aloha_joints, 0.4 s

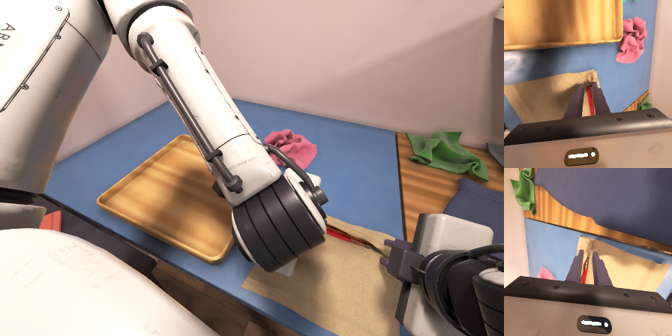R joints 121 25 -117 138 62 -72 23, 412 -73 45, 61 8 -79, -78 -10 -61, 21. L joints 124 20 -116 140 69 -79 39, 391 98 45, 60 8 -79, 79 10 61, 21. Torso joints 203. Base. Head 32 42. Camera 141 44 398, 63 39 -67, 53 -85 0
[2.157, 0.340, -2.023, 2.440, 1.206, -1.383, 0.681, 0.16, 2.121, 0.430, -2.037, 2.416, 1.076, -1.249, 0.408, 0.17, 0.203, 0.000, 0.000, 0.000, 0.558, 0.733]

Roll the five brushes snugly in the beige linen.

[2.200, 0.449, -1.922, 2.420, 1.516, -1.308, 0.486, 0.16, 2.182, 0.467, -1.946, 2.363, 1.464, -1.206, 0.204, 0.17, 0.202, 0.000, 0.000, 0.000, 0.561, 0.733]
